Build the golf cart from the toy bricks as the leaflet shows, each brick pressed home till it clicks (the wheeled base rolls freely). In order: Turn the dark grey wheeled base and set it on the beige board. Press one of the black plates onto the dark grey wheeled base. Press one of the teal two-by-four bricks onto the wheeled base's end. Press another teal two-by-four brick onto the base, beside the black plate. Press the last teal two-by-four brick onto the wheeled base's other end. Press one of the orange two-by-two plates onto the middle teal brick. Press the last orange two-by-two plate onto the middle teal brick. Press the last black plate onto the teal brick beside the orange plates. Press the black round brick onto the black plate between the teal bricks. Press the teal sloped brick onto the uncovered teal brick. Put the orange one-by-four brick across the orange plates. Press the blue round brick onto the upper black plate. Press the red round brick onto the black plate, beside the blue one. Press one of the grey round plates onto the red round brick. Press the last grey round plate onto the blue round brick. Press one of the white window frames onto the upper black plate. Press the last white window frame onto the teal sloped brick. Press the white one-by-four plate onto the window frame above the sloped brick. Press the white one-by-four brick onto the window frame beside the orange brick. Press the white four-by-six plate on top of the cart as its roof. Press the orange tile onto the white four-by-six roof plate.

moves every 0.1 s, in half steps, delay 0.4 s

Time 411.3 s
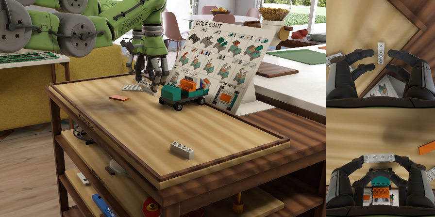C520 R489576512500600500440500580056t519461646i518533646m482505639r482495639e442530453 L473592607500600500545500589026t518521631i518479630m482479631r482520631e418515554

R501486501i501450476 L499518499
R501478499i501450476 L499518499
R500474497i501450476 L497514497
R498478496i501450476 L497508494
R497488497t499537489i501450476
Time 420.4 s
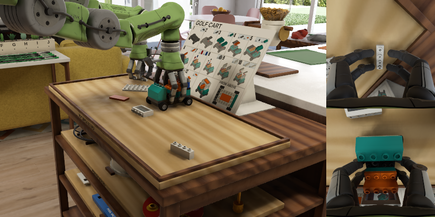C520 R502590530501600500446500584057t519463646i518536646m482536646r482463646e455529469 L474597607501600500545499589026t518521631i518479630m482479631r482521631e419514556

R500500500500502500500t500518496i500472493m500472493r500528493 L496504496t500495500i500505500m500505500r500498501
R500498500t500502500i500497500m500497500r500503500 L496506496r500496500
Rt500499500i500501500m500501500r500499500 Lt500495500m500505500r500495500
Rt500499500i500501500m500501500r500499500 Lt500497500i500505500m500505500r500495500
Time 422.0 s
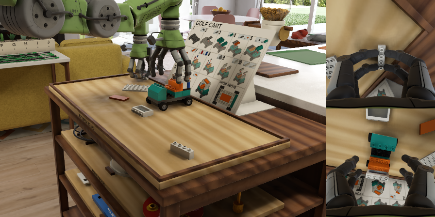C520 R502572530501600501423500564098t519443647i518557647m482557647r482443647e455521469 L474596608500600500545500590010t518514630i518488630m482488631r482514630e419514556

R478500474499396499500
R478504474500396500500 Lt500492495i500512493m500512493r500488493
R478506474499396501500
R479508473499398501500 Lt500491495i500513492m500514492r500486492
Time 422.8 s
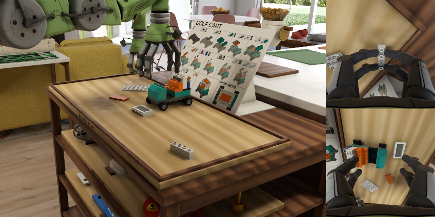C520 R494567521500600500432500427098t519443647i518557647m482557647r482443647e447516460 L473591607500600500545500589010t518514631i518488630m482488631r482514631e418514555

R475520471500398500500e482526478 Le503490503
R475526471499402499500e482528478
R481534477499428499500e486522482
R488538484499460501500e493520490
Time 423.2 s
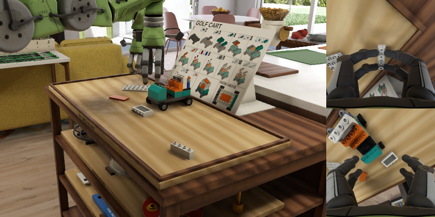C520 R489570516500600500501500400098t519443647i518557647m482557647r482443647e443516455 L474591607500600500545500589010t518514631i518488630m482488631r482514631e418514555

R494524492500484503500
R498510496500496500500
hold
hold
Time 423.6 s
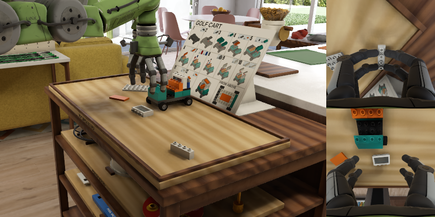C520 R485576511501600500558500418098t519443647i518557647m482557647r482443647e438521449 L473591607500600500545500589010t518514631i518488630m482488631r482514631e418514555

hold
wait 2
R498498496
hold
hold
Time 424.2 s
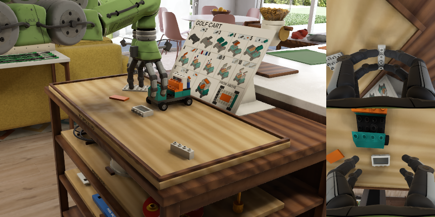C520 R485578510500600500561500421098t519443647i518557647m482557647r482443647e438523448 L473591607500600500545500589010t518514631i518488630m482488631r482514631e418514555

R496482496503500497500t500504500i500498500m500498500r500502500
R494470495507500493500t500507500i500492500m500492500r500507500
R490484491516500479500t500506500i500490500m500490500r500510500
R484506485525500466500t500503500i500495500m500495500r500504500
R481518482531500460500i500496500m500496500r500504500
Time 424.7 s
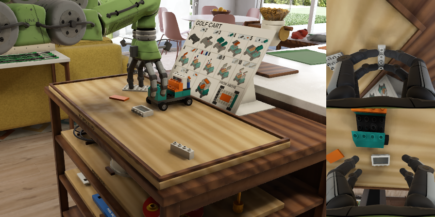C520 R484577510501600501561500421097t519443647i518557647m482557647r482443647e437522448 L474591607500600500545500589010t518514631i518488630m482488631r482514631e418514555

R484522485532502459500r500502500
R487526488531502458500t500502500
R488528489531500458500t500504500
R488528492528500463500t500506500i500491500m500491500r500508500
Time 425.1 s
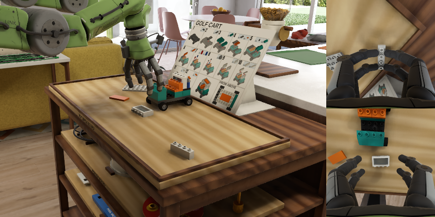C520 R483576509518597514561500421084t519449647i518549647m482549647r482450647e430527439 L474592607500600500545500589010t518514631i518488630m482488631r482514631e418514555

R488528492524500471500t500502500i500499500m500499500r500501500
R493518493515500484500t500503500i500494500m500494500r500505500
R496508496t500499500i500504500m500504500r500497500
hold
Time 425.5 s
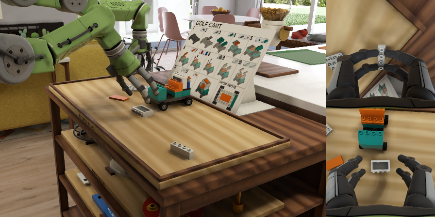C520 R481582507548581535560499420077t519453647i518546647m482546647r482453647e415539417 L473591607500600500545500589010t518514631i518488630m482488631r482514631e418514555

hold
hold
hold
R499506499
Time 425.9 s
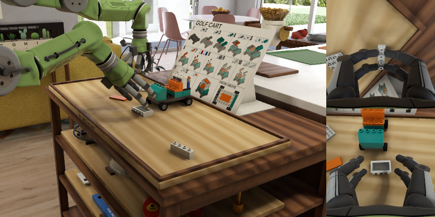C520 R480584507553575540560500420075t519454647i518545647m482545647r482455647e413541412 L473591607500600500545500589010t518514631i518488630m482488631r482514631e418514555

R500514500501498499500
R500520500
R500522500
R499524499
R499520499500500500500
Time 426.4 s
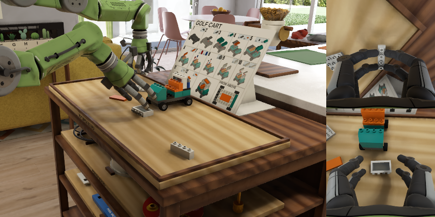C520 R480585507553575540560500420077t519453647i518547647m482547647r482453647e413541412 L473591607500600500545500589010t518514631i518488630m482488631r482514631e418514555

R497512497
hold
hold
hold
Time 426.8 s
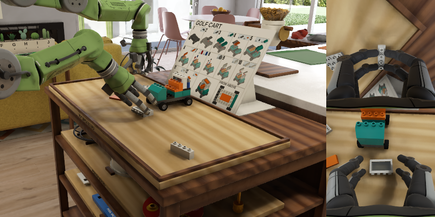C520 R480590507553574541561500421077t519453647i518547647m482547647r482453647e413543412 L473591607500600500545500589010t518514631i518488630m482488631r482514631e418514555

Rm500484500r500516500
R500500497m500490502r500511502
Rm500483499r500518499
Rm500483497r500517497
Rm500483497r500517497
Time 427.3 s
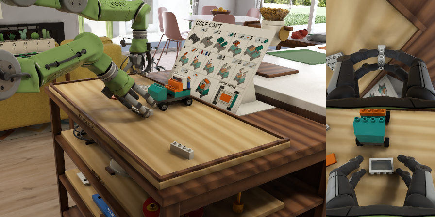C520 R480591507553574541561500421077t519453647i518547647m482545647r482455647e413543412 L473591607500600500545500589010t518514631i518488630m482488631r482514631e418514555

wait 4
R500480497497502503500
R500464494492504509500
R502466489483510525500
R503478481472516539500
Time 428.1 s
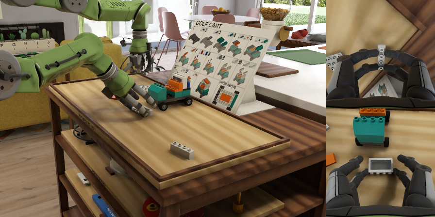C520 R480591507553574541561500421078t519453647i518547647m482537647r482463648e413543412 L473591607500600500545500589010t518514631i518488630m482488631r482514631e418514555

R505484480470520548500
R503490481470520551500e556474584
R505494483471520552500e563478582
R506496481472520551500e569476579
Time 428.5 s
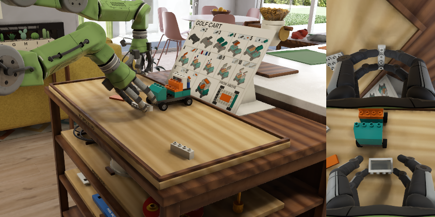C520 R480586505545584531557500418078t519453647i518547647m482537647r482463648e416539420 L473591607500600500545500589010t518514631i518488630m482488631r482514631e418514555

R506498481474520552500
R505500483477520555500
R506500481480520555500
R506502481483518555500
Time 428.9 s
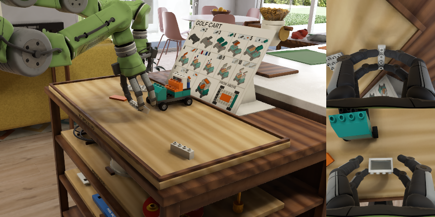C520 R480585501519598510546500411078t519453647i518547647m482537647r482463648e425535432 L473591607500600500545500589010t518514631i518488630m482488631r482514631e418514555

R506506479484518556500
R505508477485520554500e588468537
R506512476487520556500e589484533 Le503496503
R505518477491518551500e589492527 Le503494503
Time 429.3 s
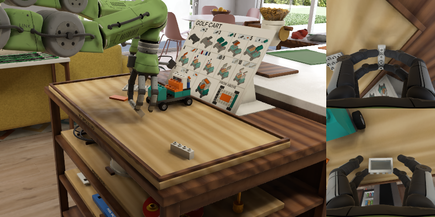C520 R480585497475597492531500405078t519453647i518547647m482537647r482463648e444525447 L474591607500600500545500589010t518514631i518488630m482488631r482514631e418514555

R503522481495514538500
R499524486497508521500
R497516492
hold
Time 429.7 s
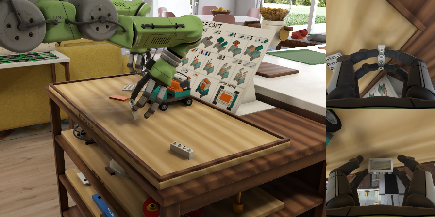C520 R481588493437577489517500402078t519453647i518547647m482537647r482463648e463520454 L474591607500600500545500589010t518514631i518488630m482488631r482514631e418514555

R497498497501500499500
hold
Rm500488498r500512498
R500500497m500496500r500504500
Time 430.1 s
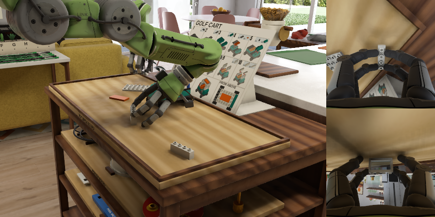C520 R481591491426566490512500401078t519453647i518547647m482537647r482463648e468521455 L474591607500600500545500589010t518514631i518488630m482488631r482514631e418514555

Rm500501500r500499500
Rt500498500i500502500m500501500r500499500
R497500497501500499500t500497500i500503500m500502500r500498500 L497498497
Rt500496500i500504500m500502500r500498500
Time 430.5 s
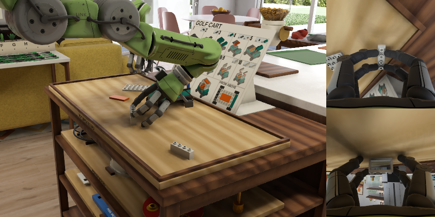C520 R481591491426567491512500401078t519453647i518547647m482538647r482463648e468521455 L474591607500600500545500589010t518514631i518488630m482488631r482514631e418514555

R497498497500500497500t500494500i500508500m500507500r500493500
R494498495501500490500t500496500i500510500m500512499r500488499
R490498496503500481500t500499500m500510499
R483494495505500474500t500502500i500502500
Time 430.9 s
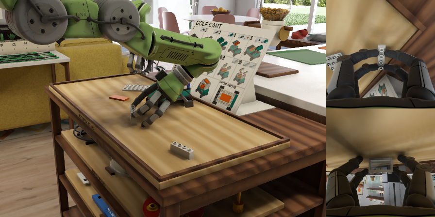C520 R481591491426567491512500401079t519452647i518547647m482539648r482461648e467521455 L474591607500600500545500589010t518514631i518488630m482488631r482514631e418514555

R478492494506500467500i500499500
R477492495504500463500i500497500e428522464
R479494497504500463500i500495500e432516468 Le503496500
R480496498504500463500e435518467
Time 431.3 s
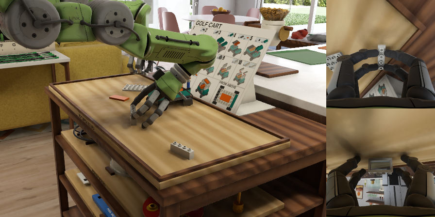C520 R480591491433574492512500401093t519447647i518556647m482550647r482450647e459525451 L474592607500600500545500589010t518514631i518488630m482488631r482514631e418514555

R480498495504502463500
R480496495504502463500i500499500
R480496495504500463500
R480496495504500466500 Lt500490493i500514492m500514492
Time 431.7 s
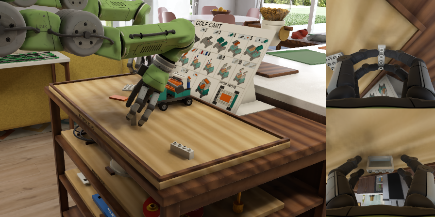C520 R476590490456590495512500401088t519449647i518553647m482551647r482449647e443529442 L473591607500600500545500590010t518514631i518488630m482488631r482514631e418514555

R481496497503502470500
R486498498502502474500
R491498498501500482500
R494498497501500490500
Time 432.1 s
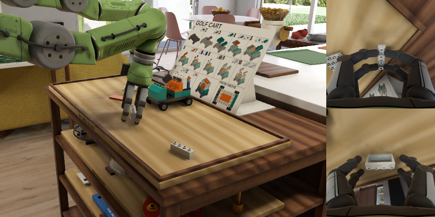C520 R473590490479598498511500401086t519449647i518551647m482551647r482449647e432534436 L474591607500600500545500589010t518514631i518488630m482488631r482514631e418514555

hold
hold
Rt500503500i500497500m500497500r500502500
R499502499t500508500i500492500m500492500r500508500
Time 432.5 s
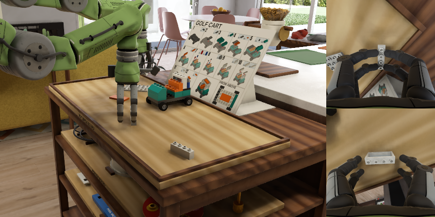C520 R471589490498600500510500400086t519449647i518551647m482551647r482449647e425537430 L473591607500600500545500589010t518514630i518488631m482488631r482514630e418514555

Rt500511500i500488500m500488500r500511500
Rt500510500i500488500m500488500r500511500
Ri500488500m500488500r500512500
Rt500504500i500488500m500488500r500512500
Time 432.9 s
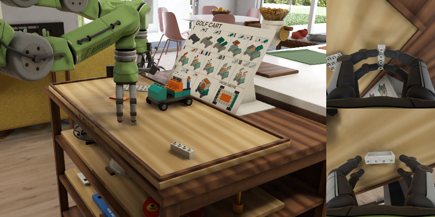C520 R471590490500600500510500400081t519452647i518549647m482548647r482451647e424538429 L474591607500600500545500589010t518514630i518488631m482488631r482514630e418514555

Rt500499500i500500499m500488500r500512500
Ri500499500m500493500
Rt500514498i500482496m500486496r500515496
R498496496t500527494i500464489m500472488r500529488
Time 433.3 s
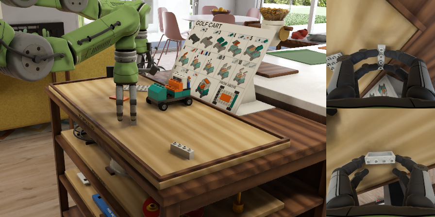C520 R471590490500600500510500400061t519460647i518537647m482536647r482463647e424538429 L473591607500600500545500589010t518514630i518488631m482488631r482514630e418514555

R500478497t500535489i500453481m500462481r500538481
R501458501501498499500m500472486r500528486
R511440518500490500500t500538488i500449478m500482492r500517492 Lt500490494i500515490m500515491r500486492
R520434537500482500500e535468545
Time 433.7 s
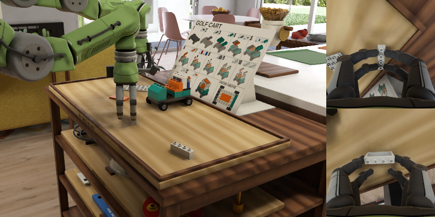C520 R471590490500600500510500400059t519461647i518535646m482523645r482477645e424538429 L473591607500600500545500589010t518514630i518488631m482488631r482514630e418514555

R534442558500474500500t500537488e547470565
R543456572500468500500
R547464579500464500500m500483490r500518490
R547468579501462499500
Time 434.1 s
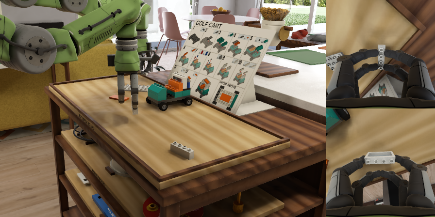C520 R473580492500600500514500401056t519463646i518535646m482505638r482494639e425534431 L473591607500600500545500589010t518514630i518488631m482488631r482514630e418514555

R546472577501466499500
R541480570501472499500
R528492550504482498500
R518506528504492498500
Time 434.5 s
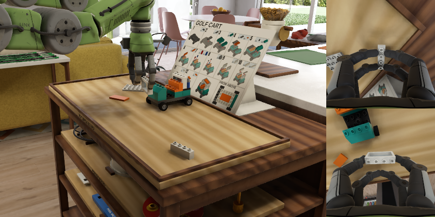C520 R483571510499600499541500409056t519463646i518536646m482504639r482494639e438525450 L474592607500600500545500589010t518514630i518488631m482488631r482514630e418514555

R507508510
hold
R498500496501500499500
hold
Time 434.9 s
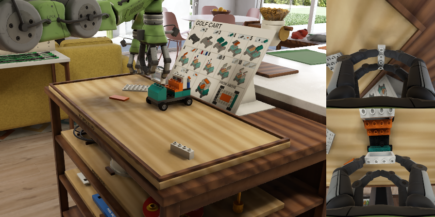C520 R489569521499600499553500415056t519463646i518536646m482504639r482494639e445520459 L474592608500600500545500589010t518514630i518488631m482488631r482514630e418514555

hold
hold
hold
hold
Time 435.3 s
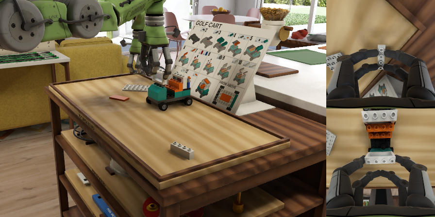C520 R490570522500600500553500415056t519463646i518536646m482504639r482494639e445521460 L473592607500600500545500589010t518514630i518488631m482488631r482514630e418514555

hold
R497498494
R497502492
R498506493500502500500
R498506496
R500506497
R500506494
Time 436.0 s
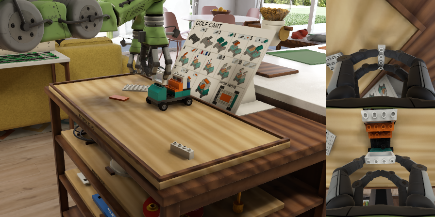C520 R490570522500600500553500415056t519463646i518536646m482504639r482494639e445521460 L474592607500600500545500589010t518514630i518488631m482488631r482514630e418514555

R500504497
R497502500
R496504499
R498504496
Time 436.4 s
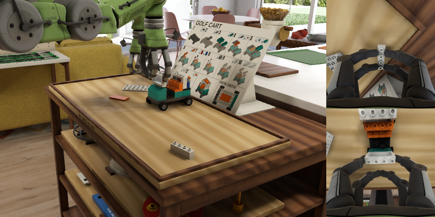C520 R490571521500600500553500415056t519463646i518536646m482504639r482494639e445522460 L474592607500600500545500589010t518514630i518488631m482488631r482514630e418514555

hold
hold
hold
hold
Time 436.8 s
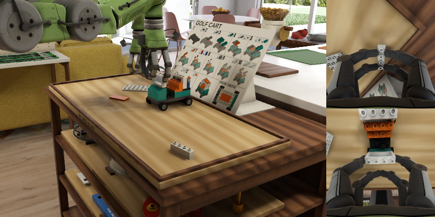C520 R490572522500600500552500415056t519463646i518536646m482504639r482494639e445522459 L474591607500600500545500589010t518514630i518488631m482488631r482514630e418514555

R498500496
R498496496
hold
R500494497
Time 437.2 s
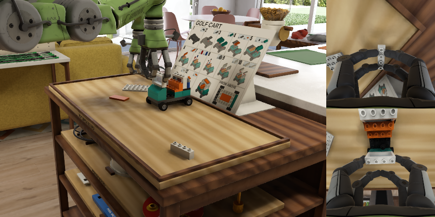C520 R490572522500600500553500415056t519463646i518536646m482504639r482494639e445522459 L473592607500600500545500589010t518514630i518488631m482488631r482514630e418514555

hold
hold
hold
hold
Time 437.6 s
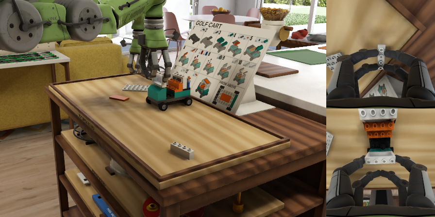C520 R490571522500600500553500415056t519463646i518536647m482504639r482494639e445522460 L474592607500600500545500589010t518514630i518488631m482488631r482514630e418514555

hold
hold
Li500516489m500516490r500486493
Ri501449477
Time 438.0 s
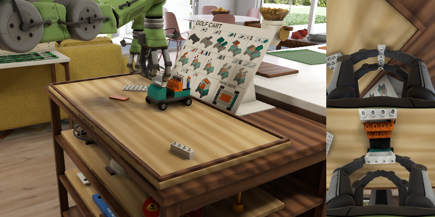C520 R490571522500600500553500415056t519463646i518536647m482504639r482494639e445522460 L473592607500600500545500589010t518514630i518488631m482488631r482514630e418514555

hold
R498500496
R498504496
R498508496
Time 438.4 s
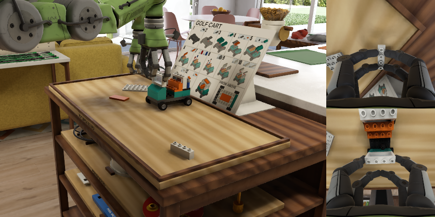C520 R490571522500600500553500415056t519463646i518536647m482504639r482494639e445522460 L474592607500600500545500589010t518514631i518488631m482488631r482514630e418514555

R498510496
R497514494i501449478
R497516494i501449478
R497520494t499536488i501449478
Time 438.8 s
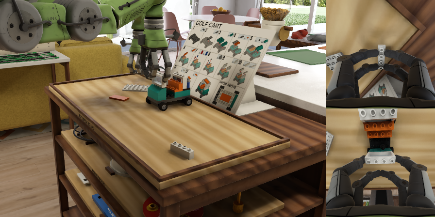C520 R490572522500600500553500415056t519463646i518536646m482504639r482494639e445522459 L474592607500600500545500589010t518514631i518488630m482488631r482514631e418514555

R497520494i501449478
R495522493i501449478
R495524493i501449478
hold
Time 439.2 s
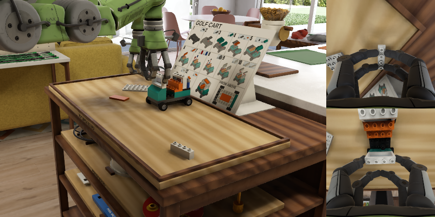C520 R490573521501600500553500415056t519463646i518536646m482504639r482494639e445523459 L473591607500600500545500589010t518514631i518488630m482488631r482514631e418514555

hold
hold
R498518493t500519496i500471493m500491495r500509495
R498512496t500499500i500499500m500499500r500501500 L501494496
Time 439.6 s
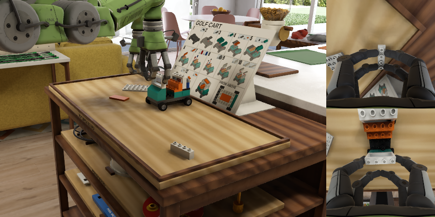C520 R490573521502600501552500415056t518464646i518536646m482504639r482494639e444524459 L473591607500600500545500589010t518514631i518488630m482488631r482514631e418513555

R498506496i500501500m500501500r500499500 L501478490500502500500
R498500496t500499500i500501500m500501500r500499500 L503462481
Rt500499500i500501500m500502500r500499500 L508456453500506500500
R498494496t500498500i500502500m500502500r500498500 L514456423500512500500t500490494i500515490
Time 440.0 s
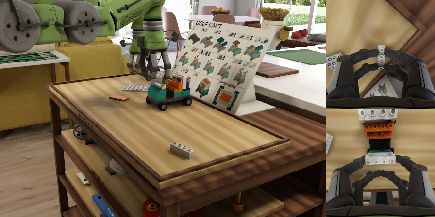C520 R490573521502600501552500415057t518463646i518536646m482505639r482494640e444524459 L473591607500600500545500590010t518514631i518488630m482488631r482514631e418513555

Rt500492500i500508500m500517504r500484504 L517462404501514501500
Rt500487500i500513500m500530506r500470506 L520468399500516503500
Rt500491500i500509500m500532505r500469505 L521472397499520501500
R500496500t500497500i500503500m500524503r500477503 L521474400499522501500
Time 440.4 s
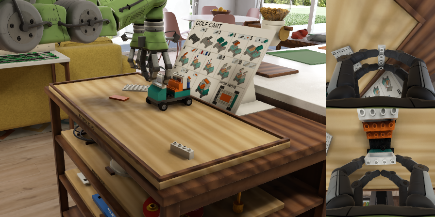C520 R490573522500600500552500415063t518460646i518539646m482507640r482492640e445523459 L476583599501600500549500587010t518514631i518488630m482488631r482514631e416516548

R500478500t500503500i500498500m500513501r500488501 L521474400499522501500
R500456494t500504500i500496500r500494500 L521474400499522501500
R504442469500508500500t500504500m500503500r500497500 L521472400499522501500
R509444443500518500500 L522472399499522501500
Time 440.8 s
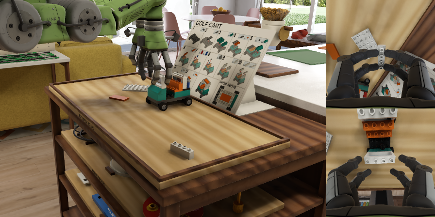C520 R490573521500600500552500415084t518450646i518549647m482538646r482461646e445523460 L480577578501600501560499580010t518514631i518489630m482488631r482514631e414518536

R515470419500530500500 L522472399499522501500
R521498403500540500500 L521472400499522501500
R522516396499546501500 L521474400497520500500
R522522396499552501500 L521474403497516500500
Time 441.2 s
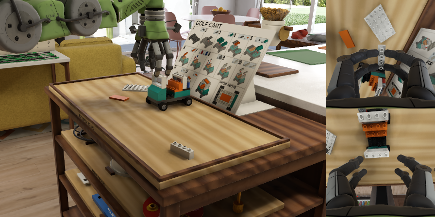C520 R491564518500600500549500413076t518454646i518546647m482544647r482456647e445519458 L484572560500600501571499571010t518514631i518489630m482489631r482514631e414518528

R522524399499556501500 L520482407500514500500
R520524399497558500500 L518490416500512500500
R520522399497558500500 L510508442i500514491r500485491
R520522399497558500500 L504522471
